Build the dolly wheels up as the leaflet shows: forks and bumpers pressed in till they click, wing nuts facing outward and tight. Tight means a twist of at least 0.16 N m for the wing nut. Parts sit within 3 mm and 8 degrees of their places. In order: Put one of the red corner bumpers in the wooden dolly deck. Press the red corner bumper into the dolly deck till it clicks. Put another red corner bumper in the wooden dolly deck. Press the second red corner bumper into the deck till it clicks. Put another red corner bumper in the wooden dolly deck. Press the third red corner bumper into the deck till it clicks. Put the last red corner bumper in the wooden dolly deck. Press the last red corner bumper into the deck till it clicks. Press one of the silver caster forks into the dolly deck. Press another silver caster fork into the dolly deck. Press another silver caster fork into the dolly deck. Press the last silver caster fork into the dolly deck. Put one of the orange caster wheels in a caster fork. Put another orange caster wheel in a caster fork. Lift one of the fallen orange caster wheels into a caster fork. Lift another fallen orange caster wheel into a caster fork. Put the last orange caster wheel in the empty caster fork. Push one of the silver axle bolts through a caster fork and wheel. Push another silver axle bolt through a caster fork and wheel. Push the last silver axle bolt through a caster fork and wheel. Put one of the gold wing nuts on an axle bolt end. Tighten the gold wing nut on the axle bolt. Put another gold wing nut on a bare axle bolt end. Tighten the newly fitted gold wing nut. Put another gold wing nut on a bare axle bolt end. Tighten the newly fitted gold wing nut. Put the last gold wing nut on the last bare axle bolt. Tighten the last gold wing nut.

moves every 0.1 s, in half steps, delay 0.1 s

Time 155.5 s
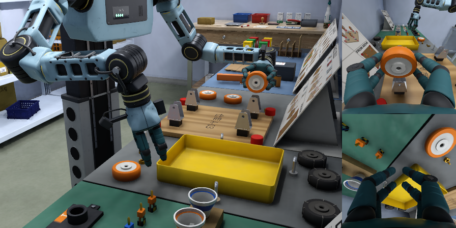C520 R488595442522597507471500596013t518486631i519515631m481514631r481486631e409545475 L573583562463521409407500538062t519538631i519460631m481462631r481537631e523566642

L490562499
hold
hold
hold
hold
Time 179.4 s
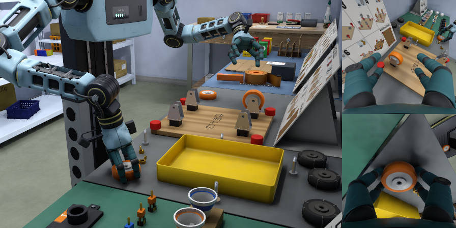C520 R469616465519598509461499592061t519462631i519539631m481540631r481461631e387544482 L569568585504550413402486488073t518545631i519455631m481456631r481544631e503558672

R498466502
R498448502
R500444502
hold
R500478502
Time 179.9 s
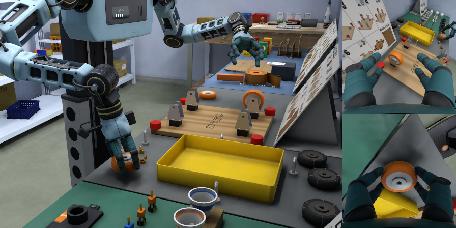C520 R469608465519598508462500592061t519462631i519539631m481539631r481461631e386540480 L569568585504549413402486488073t518545631i519455631m481456631r481544631e503558672

hold
hold
hold
R498498502
R501486506506508499500
R506466517518526499500
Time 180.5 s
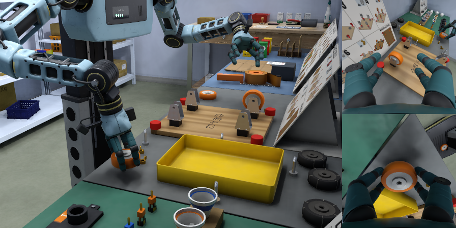C520 R469607465519598509462499593061t519462631i519539631m481539631r481461631e386540480 L569568585504550413402486488073t518545631i519455631m481456631r481544631e503558672

R512440530533544499500e498498502
R516420543546562501500
R521408552556570504500
R525406560562574507500
R530412571565574512500
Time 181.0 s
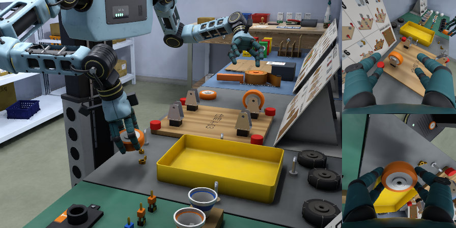C520 R472595472524594525494476597061t519462631i519539631m481539631r481461631e385539480 L569568585504549413402486488073t518545631i519455631m481456631r481544631e503557672

R534424582568574516500
R537438592569570523500
R542452599571568527500
R543466604572564531500
R546480608574562535500
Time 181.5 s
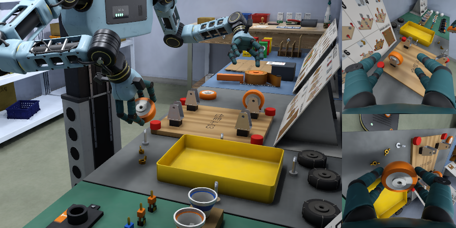C520 R479582489531581550542441569061t519462631i519539631m481539631r481461631e388543481 L569568585504550413402486488073t518545631i519455631m481456631r481544631e503557672

R546488610573558539500
R546496612575556542500
R546500612574552546500
R546502612575548550500
R548504612575542554500
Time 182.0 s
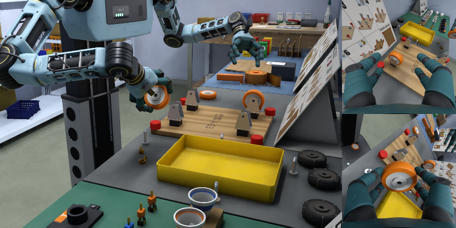C520 R489580512536557574579439509061t519462631i519539631m481539631r481461631e395554487 L569568585504550413402486488073t518545631i519455631m481456631r481544631e503557672

R548506612577538556500
R548510612576534558500
R548514612576528560500
R543516604568522557500
R536516586555516549500
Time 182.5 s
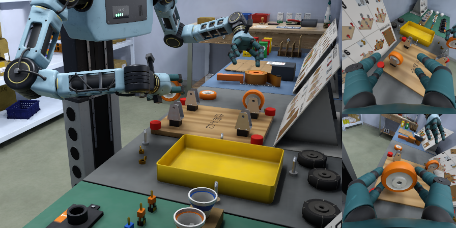C520 R498581531537533587592475471061t519462631i519539631m481539631r481461631e401563494 L569568585504550413402486488073t518545631i519455631m481456631r481544631e503557672

R523512560539510534500
R511506534523506520500
R504502517
hold
R498500502
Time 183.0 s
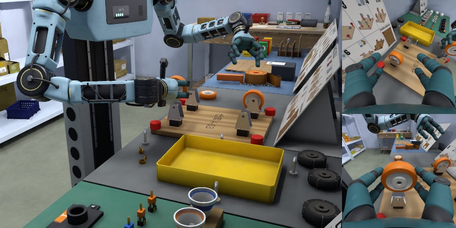C520 R502582541536521591593500463061t519462631i519539631m481539631r481461631e406568500 L569568585504549413402486488073t518545631i519455631m481456631r481544631e503557672

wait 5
R496498499
hold
hold
hold
R496518499
R496536501500502500500
R495550503
R495552505
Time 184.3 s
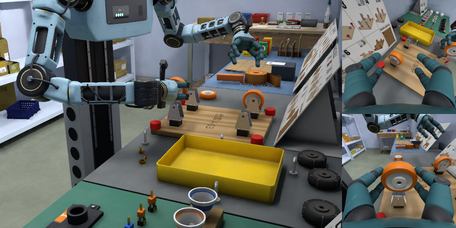C520 R502584541537520591593500463061t519462631i519539631m481539631r481461631e406568501 L569568585504549413402486488073t518545631i519455631m481456631r481544631e503557672

R495540503
hold
hold
hold
hold
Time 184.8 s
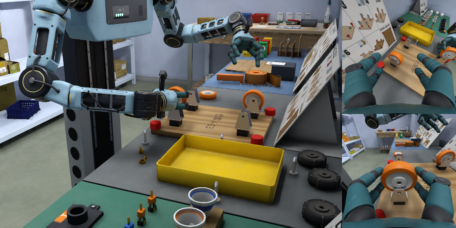C520 R501592542537520591592500462061t519462631i519539631m481539631r481461631e406569503 L569568585504549413402486488073t518545631i519455631m481456631r481544631e503557672

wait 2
R498502502
R498506502
R498510502
R498512502
R498510502
hold
